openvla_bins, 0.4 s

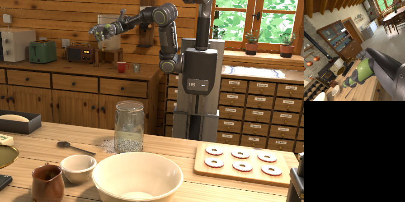R -246 -326 1463, 8 50 -86, -100 1 -9, 61, tips 16 -2 113, 17 100 109, 6 50 72, -12 46 64, -26 44 60. Camera 558, 5 -95 -29

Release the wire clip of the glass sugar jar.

124 140 91 109 104 142 133 128 138 124 128 117 124 128 128 128 128 128 128 128 128 128
